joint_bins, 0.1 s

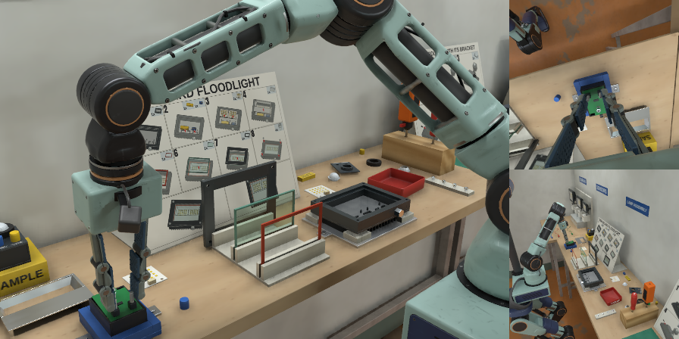R joints -26 43 53 85 -44 70 -92, 351 470 84, 14 -1 -99, 1 100 0, 30. Torso joints 232. Base. Camera -226 703 483, 73 -59 -35, -63 -77 0

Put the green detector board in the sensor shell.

129 131 129 124 130 131 125 0 128 128 128 128
